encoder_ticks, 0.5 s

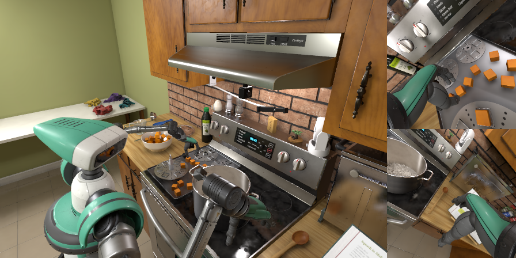R joints -50 80 110 105 95 -105 6, 330 -497 284, 0 0 -100, 100 0 0, 96, tips 15 -12 123, 21 106 124, 4 106 125, -13 107 122, -28 104 102. L joints 104 50 -90 92 72 -65 41, 622 192 75, -2 -3 -100, -99 10 1, 36, tips 15 -21 124, 24 -72 125, 6 -73 126, -10 -41 65, -22 -39 58. Torso joints 230. Base. Camera -17 -777 784, 51 75 -42, 82 -57 -3
1483,2956,3305,3243,3129,852,2112,96,15,-12,123,21,106,124,4,106,125,-13,107,122,-28,104,102,3227,2612,1029,3096,2870,1312,2518,36,15,-21,124,24,-72,125,6,-73,126,-10,-41,65,-22,-39,58,230,0,0,2048

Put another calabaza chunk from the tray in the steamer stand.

1483,2956,3305,3242,3129,853,2111,96,15,-12,123,21,106,124,4,106,125,-13,107,122,-28,104,102,3212,2592,1013,3083,2815,1310,2570,37,16,-21,124,24,-72,125,6,-73,126,-10,-41,65,-21,-39,60,230,0,0,2048
